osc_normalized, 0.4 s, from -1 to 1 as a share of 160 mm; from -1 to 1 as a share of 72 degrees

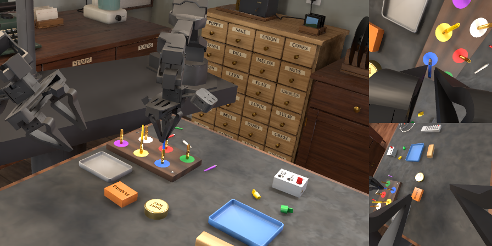R 514 -234 201, 42 49 -77, 62 -77 -15, 66. L 439 52 90, 0 -1 -100, -38 92 -1, 13. Camera 1185 -601 597, -65 63 -42, 65 75 10

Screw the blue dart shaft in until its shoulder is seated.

[0.000, 0.000, 0.000, 0.000, 0.000, 0.000, -1.00, -0.002, -0.001, 0.011, 0.000, 0.006, 0.679, 0.61]
